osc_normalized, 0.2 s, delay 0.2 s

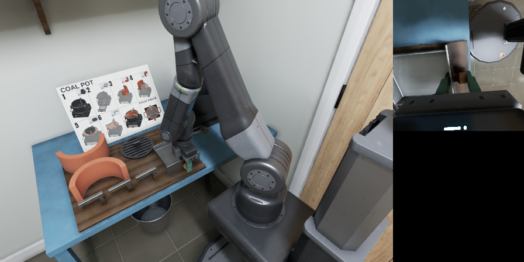R 362 72 799, -1 0 -100, -100 9 1, 37. Base. Camera -175 408 1473, 63 -46 -62, -61 -79 -3

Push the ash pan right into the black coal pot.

[-0.028, -0.260, 0.016, -0.003, -0.005, -0.021, 0.52, 0.000, 0.000, 0.000]
